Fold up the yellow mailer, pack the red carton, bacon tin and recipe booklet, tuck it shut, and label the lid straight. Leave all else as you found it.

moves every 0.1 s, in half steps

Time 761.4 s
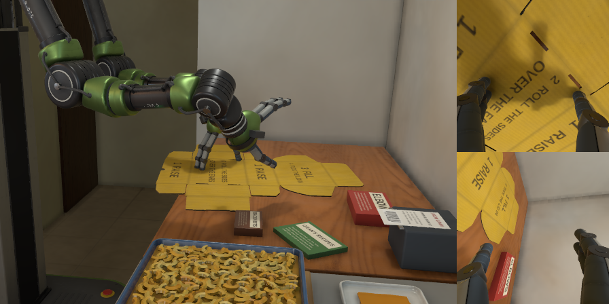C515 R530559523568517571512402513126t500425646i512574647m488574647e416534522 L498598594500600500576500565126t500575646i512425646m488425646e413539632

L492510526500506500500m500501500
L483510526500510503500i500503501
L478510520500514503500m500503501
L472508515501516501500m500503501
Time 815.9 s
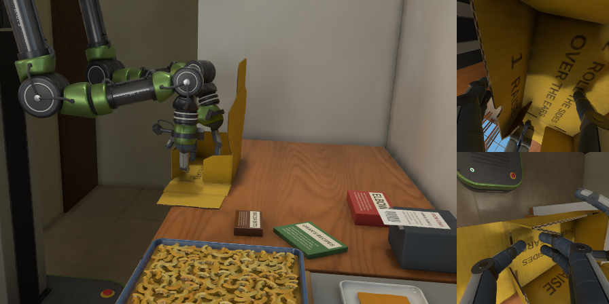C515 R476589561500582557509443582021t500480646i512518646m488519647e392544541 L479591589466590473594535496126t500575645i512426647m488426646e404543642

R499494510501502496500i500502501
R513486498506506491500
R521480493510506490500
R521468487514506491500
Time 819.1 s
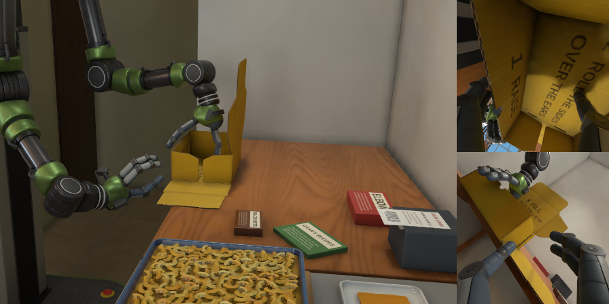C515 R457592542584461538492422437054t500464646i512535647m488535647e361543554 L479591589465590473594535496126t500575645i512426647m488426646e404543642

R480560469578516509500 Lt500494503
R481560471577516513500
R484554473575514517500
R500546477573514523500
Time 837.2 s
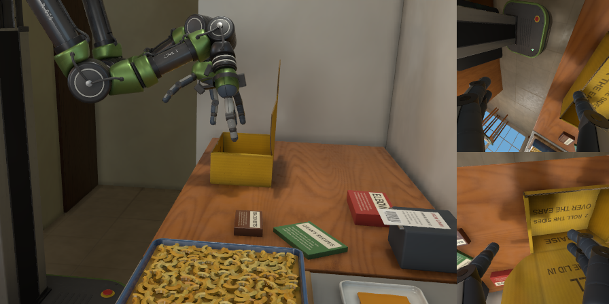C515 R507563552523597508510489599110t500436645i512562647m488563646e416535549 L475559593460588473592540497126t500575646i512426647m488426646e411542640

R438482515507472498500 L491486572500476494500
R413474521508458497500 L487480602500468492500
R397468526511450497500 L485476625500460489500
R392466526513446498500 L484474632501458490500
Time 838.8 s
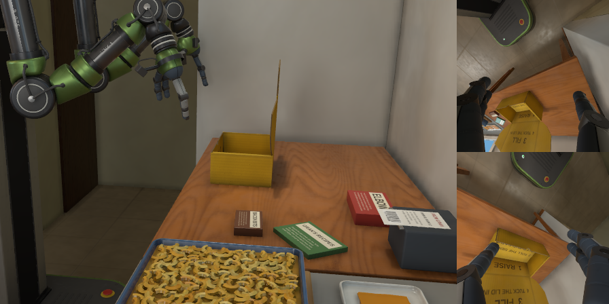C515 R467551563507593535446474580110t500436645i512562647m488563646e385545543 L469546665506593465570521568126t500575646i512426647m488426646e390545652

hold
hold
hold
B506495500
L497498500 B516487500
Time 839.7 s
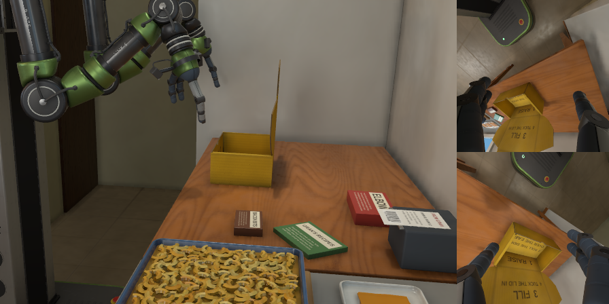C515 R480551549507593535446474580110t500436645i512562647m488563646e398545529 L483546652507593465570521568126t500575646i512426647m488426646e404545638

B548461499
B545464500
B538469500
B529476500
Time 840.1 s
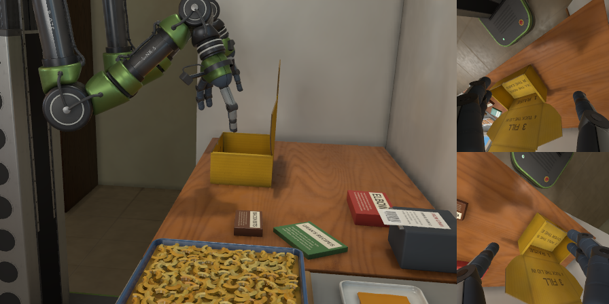C515 R498551531507593536446473580110t500436645i512562647m488563646e415545512 L501546634506594465570521568126t500575646i512426647m488426646e421545621

B519485500
B508494500
hold
B500500500
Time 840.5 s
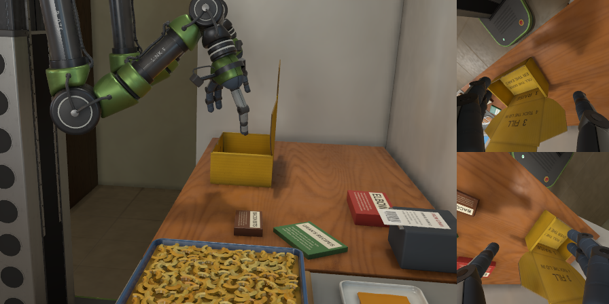C515 R502551527507593536446474580110t500436645i512562647m488563646e419545508 L505546630506594465570521568126t500575646i512426647m488426646e425545617

L497500503 B502498500
B503497500
B504496500
B505496500
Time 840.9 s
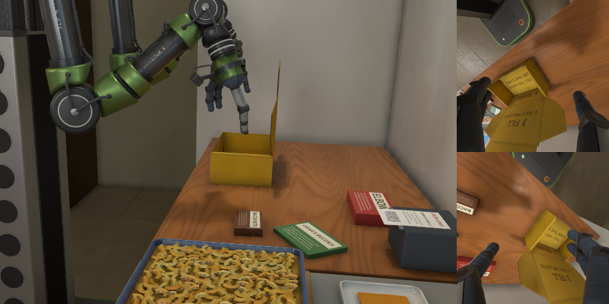C515 R503551526507593535446474580110t500436645i512562647m488563646e421545507 L506546629506594465570521568126t500575646i512426647m488426646e427545616

B506495500
B506495500
B507495500
B507495500
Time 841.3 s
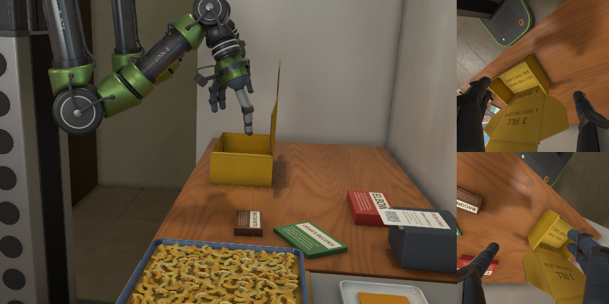C515 R505551524507593535446474580110t500436645i512562647m488563646e423545504 L508546627506593465570521568126t500575646i512426647m488426646e429545613

B507494500
B508494500
B508493500
B508493500
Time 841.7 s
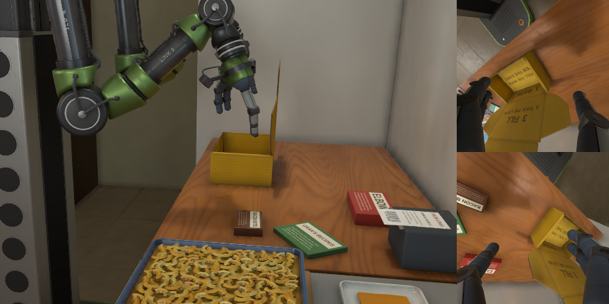C515 R508551521507593535446474580110t500436645i512562647m488563646e426545502 L510546624506594465570521568126t500575646i512426647m488426646e432545611

B508493500
B509493499
B509493499
B509493500
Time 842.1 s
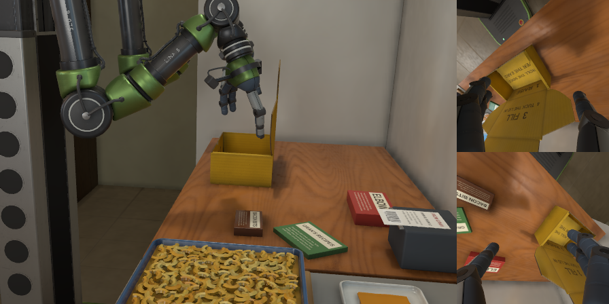C515 R511551517507593535446474580110t500436645i512562647m488563646e429545498 L514546620506594465570521568126t500575646i512426647m488426646e435545607

B509493500
B508493500
B508494500
B507495500
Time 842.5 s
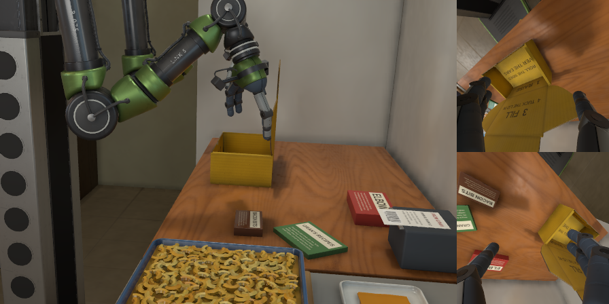C515 R514551514507593535446474580110t500436645i512562647m488563646e432545495 L517546617506594465570521568126t500575646i512426647m488426646e438545604

B507495500
B506495500
B506495500
B505495500
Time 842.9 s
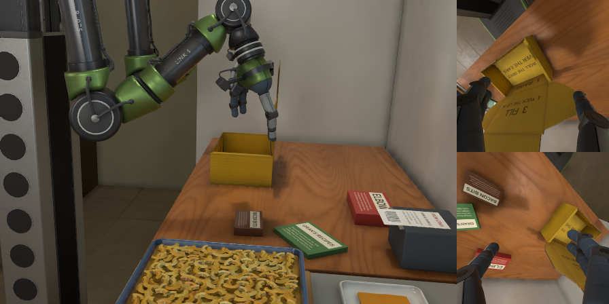C515 R517551512507593535446474580110t500436645i512562647m488563646e435545493 L520546615506594465570521568126t500575646i512426647m488426646e441545602

B505496500
B504497500
hold
B501499500
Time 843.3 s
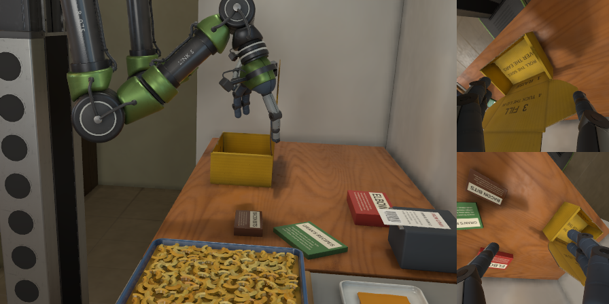C515 R518551510507593535446474580110t500436645i512562647m488563646e436545491 L521546613506594465570521568126t500575646i512426647m488426646e442545600

B501499500
hold
hold
B501499500
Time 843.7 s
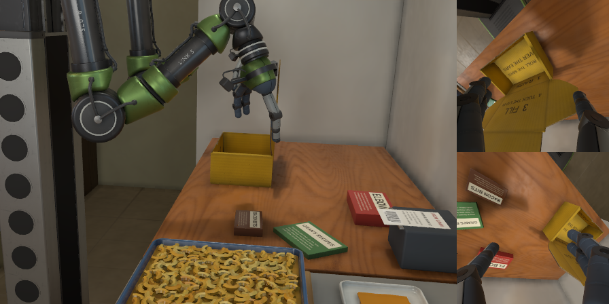C515 R518551510507593535446474580110t500436645i512562647m488563646e436545491 L521546613506594465570521568126t500575646i512426647m488426646e442545600

B502498500
B503498500
B504497500
B504497500
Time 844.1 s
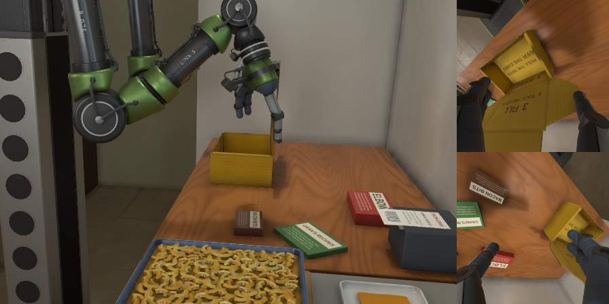C515 R519551509507593535446474580110t500436645i512562647m488563646e437545490 L522546612506594465570521568126t500575646i512426647m488426646e443545599

B504497500
B504497500
B504497500
B504497500
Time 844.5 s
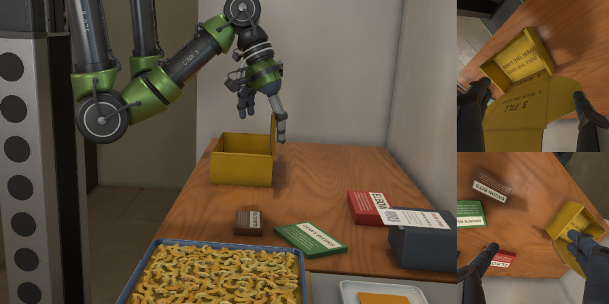C515 R521551508507593535446474580110t500436645i512562647m488563646e439545488 L524546611506594465570521568126t500575646i512426647m488426646e445545597

B503497500
B503497500
B502498500
B502499500
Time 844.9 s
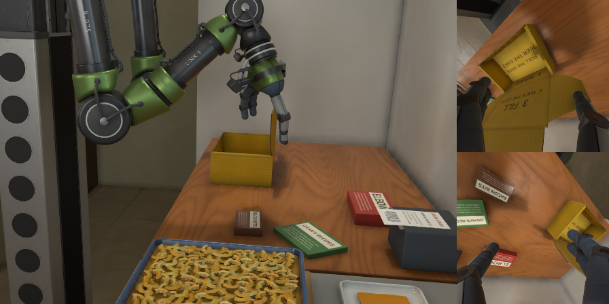C515 R522551506507593535446474580110t500436645i512562647m488563646e440545487 L525546609506594465570521568126t500575646i512426647m488426646e446545596

hold
hold
hold
R511504500497494500500t500499500i500501500m500501500
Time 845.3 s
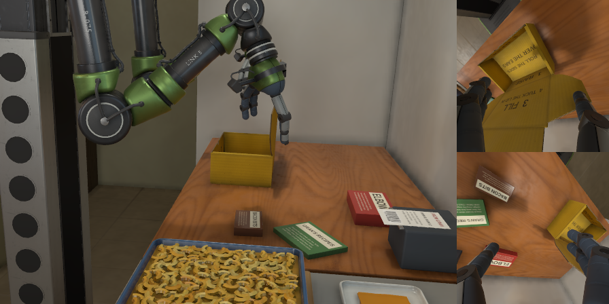C515 R522551506507593535446474580110t500436645i512562647m488563646e440545487 L525546609506594465570521568126t500575646i512426647m488426646e446545596

R527512501494488500500
R561524503490474502500
R586534506486464500500
R608542507483456500500
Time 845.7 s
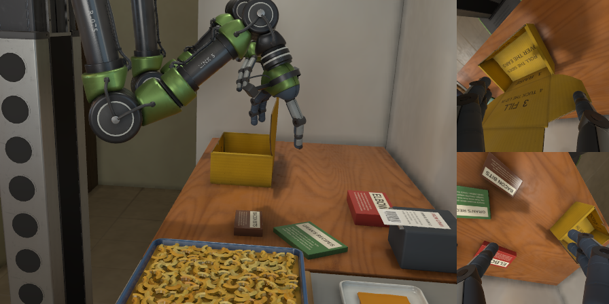C515 R531554507502595531436477574112t500435645i512563647m488564646e447544488 L525546609506594465570521568126t500575646i512426647m488426646e446545596

R610544507482454499500
R612544508482454496500
R610544507480454495500
R612546508482454493500
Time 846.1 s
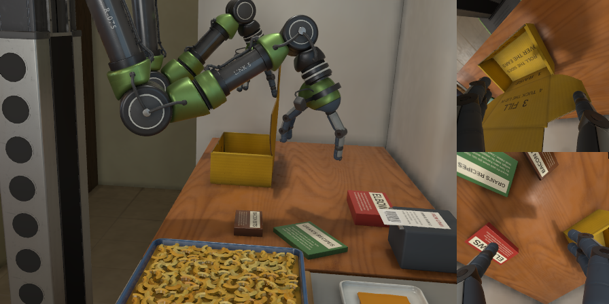C515 R550562508495598520418485555112t500435645i512563647m488564646e461540491 L525546609506594465570521568126t500575646i512426647m488426646e446545596

R610546507480454492500
R612546508481454490500
R609544508483454489500
R602540507486458489500
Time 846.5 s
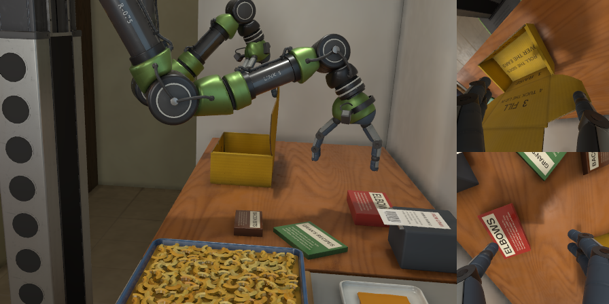C515 R570571509495600508405493532112t500435645i512563647m488564646e474534494 L525546609506594465570521568126t500575646i512426647m488426646e446545596

R588536504487462490500
R567526503490472490500
R542518502494482492500
R521508501497490494500
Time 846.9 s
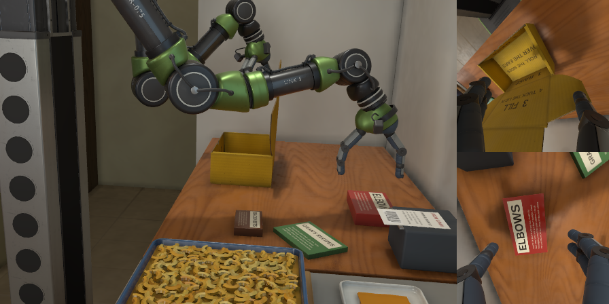C515 R583576510499600500401499514112t500435645i512563647m488564646e482530495 L525546610506594465570521568126t500575646i512426647m488426646e446545596

hold
hold
R499498499
hold
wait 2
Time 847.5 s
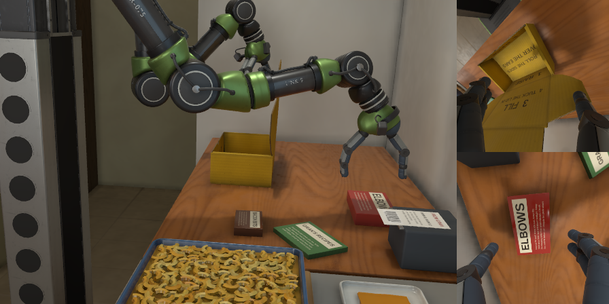C515 R584577510500600500401500512112t500435645i512563647m488564646e482529495 L525546610506594465570521568126t500575646i512426647m488426646e446545596

R500510497
R500526494
R501548493
R503562491
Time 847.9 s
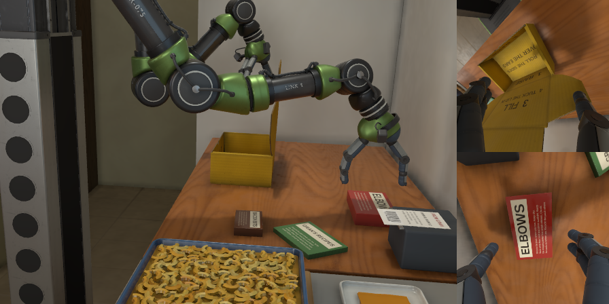C515 R585582510500600500401500512112t500435645i512563647m488564646e482529495 L525546610506594465570521568126t500575646i512426647m488426646e446545596

R501568493
R500564494
R499554499
R499544499
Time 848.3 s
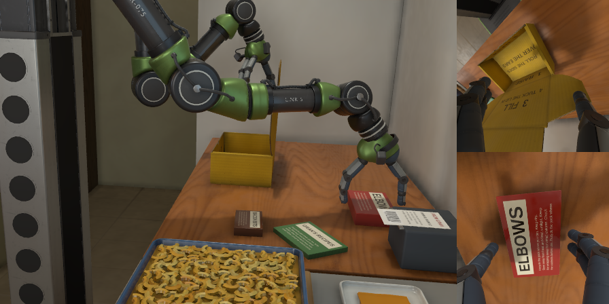C515 R585593509500600500401500512112t500435645i512563647m488564646e483529495 L525546609506594465570521568126t500575646i512426647m488426646e446545596

R499530499
R497520500
hold
hold
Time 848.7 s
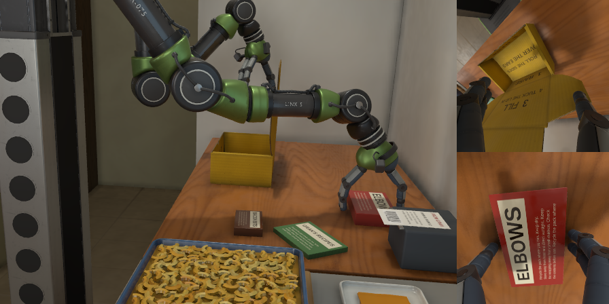C515 R585597509500600500401500512112t500435645i512563647m488564646e483529495 L525546609506594465570521568126t500575646i512426647m488426646e446545596

hold
Rt500505500i500496500m500495500
Rt500506500i500495500
Rt500506500i500495500m500495500
Rt500505500i500495500m500494500
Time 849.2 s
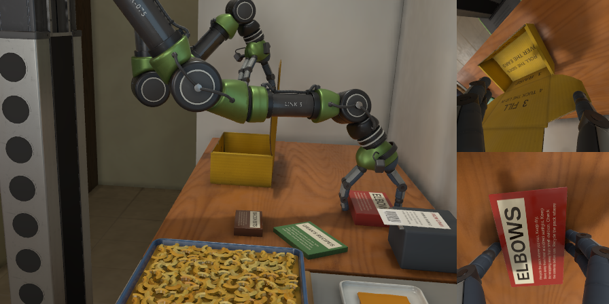C515 R585597509500600500401500512100t500441645i512558647m488559646e483529495 L525546610506594465570521568126t500575646i512426647m488426646e446545596

Rt500506500i500495500m500494500
Rt500506500i500495500m500494500
Rt500506500i500495500m500494500
Rt500506500i500495500m500494500
Rt500501500i500495500m500499500
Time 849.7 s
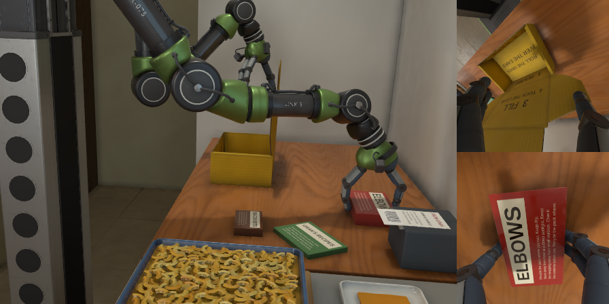C515 R585597509500600500401500512087t500448645i512552646m488552646e483529495 L525546610506594465570521568126t500575646i512426647m488426646e446545596

Rt500503500i500498500m500497500
Rt500508501i500495501m500494501
Rt500513501i500492501m500490501
R499496499t500513500i500491500
R499484499i500490500m500489500
R494468500
R475446506
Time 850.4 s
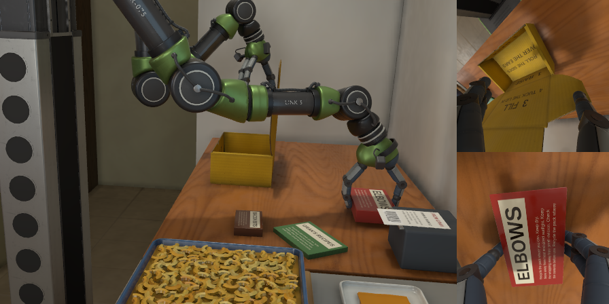C515 R585595509500600500401500512084t500450645i512551647m488551647e483529495 L525546609506594465570521568126t500575646i512426647m488426646e446545596

R446436515503500500500
R416442524
R393458530503500500500
R380472534503500500500
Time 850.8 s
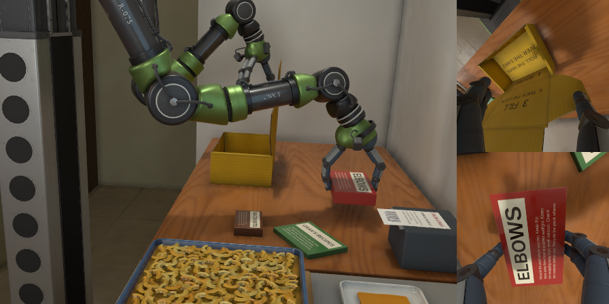C515 R571585513501600502401500512084t500450645i512551647m488551647e471536495 L525546610506593465570521568126t500575646i512426647m488426646e446545596

R376478533504500501500
R373480530504500501500
R373480525
R373478519503500500500
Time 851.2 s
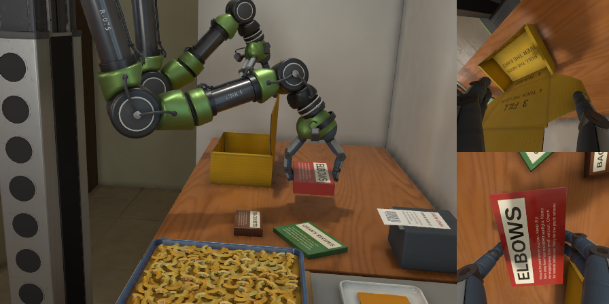C515 R549581518501600504401500512084t500450645i512551647m488551647e453542492 L525546610506593465570521568126t500575646i512426647m488426646e446545596

R373474513
R371472506
R373470502501500501500
R374470501
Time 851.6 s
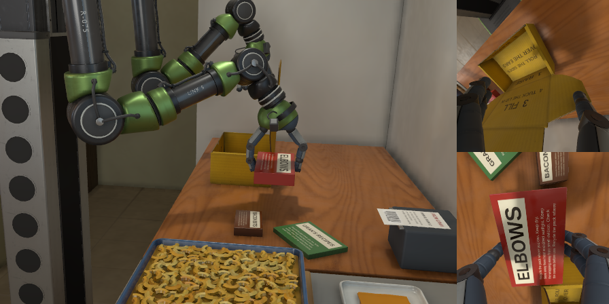C515 R528577520501600504401501512084t500450645i512551647m488551647e435545487 L525546609506593465570521568126t500575646i512426647m488426646e446545596

R377468506
R390470533
R409472562
R438478596
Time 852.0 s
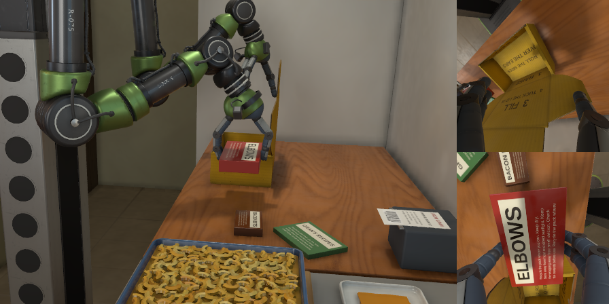C515 R509572526501600505401501512084t500450645i512551647m488551647e423545480 L525546609506594465570521568126t500575646i512426647m488426646e446545596

R464484615
R486488626499500501500
R501492629
R511494630499500501500
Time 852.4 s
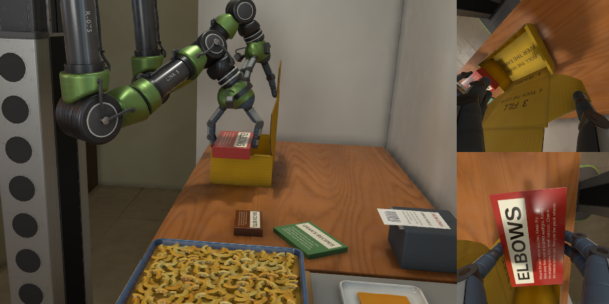C515 R507570547501600503401500512084t500450645i512551647m488551647e432545487 L526546609506594465570521568126t500575646i512426647m488426646e446545596

R518496628499500501500
R522496627497500500500
R525496624497500500500
R524498613497498500500
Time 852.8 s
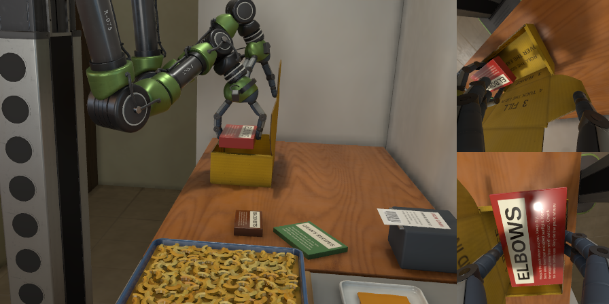C515 R511570569500600501401500512084t500450645i512551647m488551647e444543503 L525546610506594465570521568126t500575646i512426647m488426646e446545596

R523498600
R518498573
R512498548500500500500
R506498523
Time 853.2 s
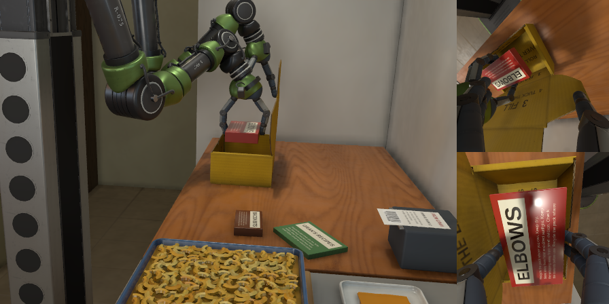C515 R514570582500600500401500512084t500450645i512551647m488551647e450538514 L525546610506593465570521568126t500575646i512426647m488426646e446545596

hold
hold
hold
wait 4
R499496496
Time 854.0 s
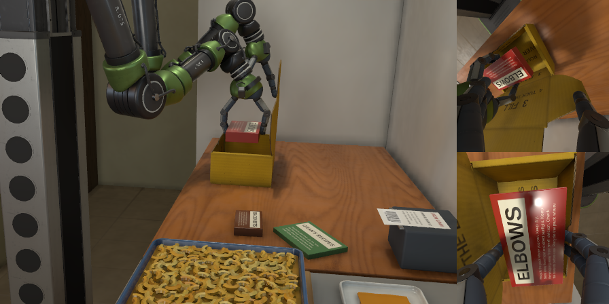C515 R514571583500600500401500512084t500450645i512551647m488551647e451538515 L525546610506593465570521568126t500575646i512426647m488426646e446545596

hold
hold
hold
R499514499500502500500
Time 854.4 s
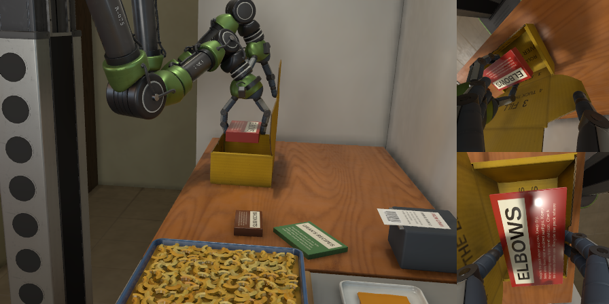C515 R515570582500600500401500512084t500450645i512551647m488551647e451538515 L525546610506593465570521568126t500575646i512426647m488426646e446545596

R500530500
R499550499
R499562499
R497570497
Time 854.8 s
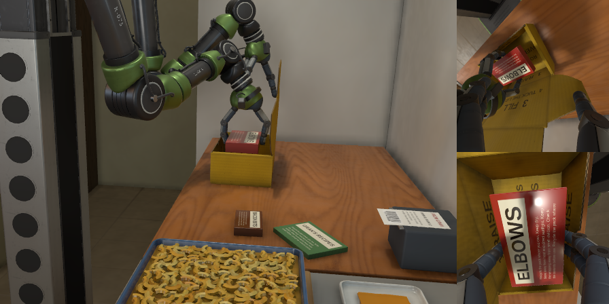C515 R515579582499600500401499513084t500450645i512551647m488551647e450539514 L525546610506593465570521568126t500575646i512426647m488426646e446545596

R499572499
R499564499
R499556499
R499544499
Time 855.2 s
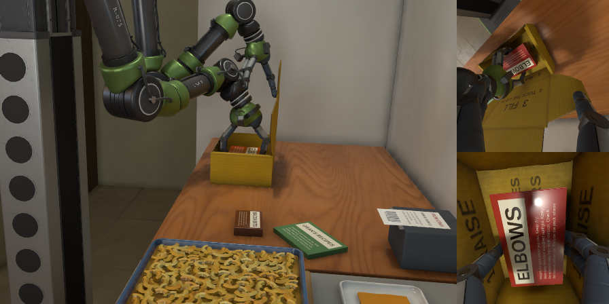C515 R515591582499600500401499513084t500450645i512551647m488551647e449539513 L525546610506593465570521568126t500575646i512426647m488426646e446545596

R497536497
R497524497
R499514499
R499506499
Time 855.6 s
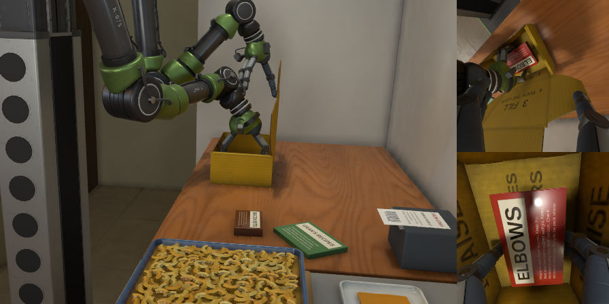C515 R515596582500600500401500513084t500450645i512551647m488551647e449539513 L525546610506593465570521568126t500575646i512426647m488426646e446545596

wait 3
R499498499t500506500i500495500m500495500
Rt500501500i500500501m500500501
Rt500499500i500502500m500502500
Rt500497500i500503500m500502500
Rt500496500i500503500m500503500
Rt500493500i500505500m500505500
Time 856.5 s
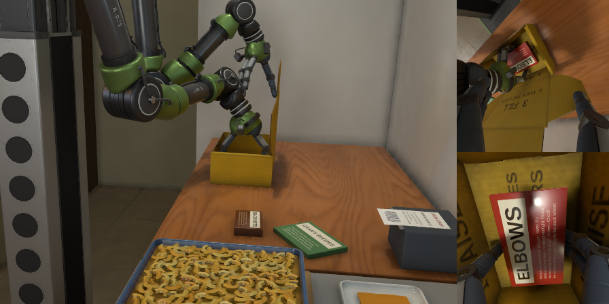C515 R515596582500600500401500513091t500446645i512554647m488554647e449539513 L525546610506593465570521568126t500575646i512426647m488426646e446545596

Rt500495500i500503500m500504500
Rm500502500
R497488497
R497466497
